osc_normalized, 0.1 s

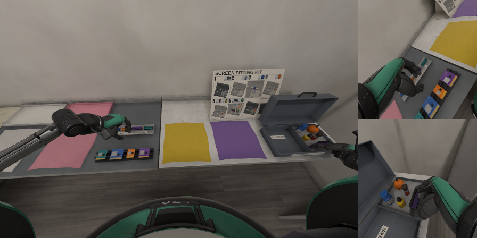R 337 -724 77, 67 0 -74, -1 -100 -1, 35, tips 12 12 124, 16 78 125, 6 45 63, -10 43 56, -22 42 51. L 396 225 152, -1 -1 -100, -90 43 0, 27, tips 16 -26 125, 24 -67 125, 7 -68 126, -10 -41 66, -21 -40 59. Base. Camera 93 -4 604, 64 -3 -77, -5 -100 0

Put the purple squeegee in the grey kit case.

[-0.003, 0.000, -0.002, 0.014, 0.006, -0.014, 0.58, 0.000, 0.000, 0.000, 0.000, 0.000, 0.000, 0.000, 0.000, 0.000, 0.000, 0.000, 0.000, 0.000, 0.000, 0.000, 0.000, 0.000, 0.000, 0.000, 0.000, 0.000, 0.44, 0.000, 0.000, 0.000, 0.000, 0.000, 0.000, 0.000, 0.000, 0.000, 0.000, 0.000, 0.000, 0.000, 0.000, 0.000, 0.000, 0.000, 0.000]
